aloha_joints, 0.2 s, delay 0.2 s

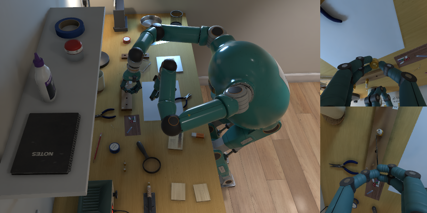R joints 121 40 -64 86 -99 95 56, 592 2 91, 21 6 -98, -94 -25 -22, 0, tips 0 4 134, 12 15 135, -12 14 135. L joints 112 52 -55 125 -101 99 152, 460 35 83, 28 -13 -95, 53 85 4, 13, tips 0 19 144, 12 -11 147, -12 -11 147. Torso joints 278. Base. Camera 541 1232 1294, -6 -68 -73, -100 8 1
[1.949, 0.901, -0.960, 2.179, -1.762, 1.722, 2.659, 0.10, 0.000, 0.019, 0.144, 0.012, -0.011, 0.147, -0.012, -0.011, 0.147, 2.117, 0.704, -1.111, 1.494, -1.732, 1.651, 0.978, 0.00, 0.000, 0.004, 0.134, 0.012, 0.015, 0.135, -0.012, 0.014, 0.135, 0.278, 0.000, 0.000, 0.000]

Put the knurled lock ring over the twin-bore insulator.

[1.949, 0.902, -0.960, 2.179, -1.761, 1.722, 2.659, 0.00, 0.000, 0.014, 0.142, 0.012, -0.007, 0.145, -0.012, -0.004, 0.144, 2.114, 0.831, -1.106, 1.642, -1.712, 1.683, 0.726, 0.00, 0.000, 0.021, 0.120, 0.012, -0.001, 0.126, -0.012, -0.001, 0.126, 0.278, 0.000, 0.000, 0.000]
